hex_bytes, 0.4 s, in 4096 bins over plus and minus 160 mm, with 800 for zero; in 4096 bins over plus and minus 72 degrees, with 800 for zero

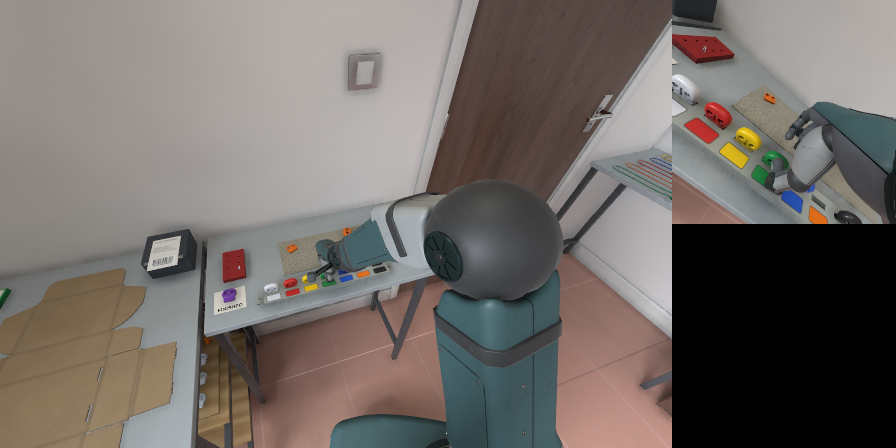R -34 639 479, -8 100 4, -32 -6 94, 21, tips 16 21 107, 17 71 107, 7 44 68. Base. Head 7 44. Camera 683, 0 69 72, 100 0 0

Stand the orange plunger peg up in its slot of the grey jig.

A42BEF85A83672565FCA48018127FC8008008008007ED83A800800800800800
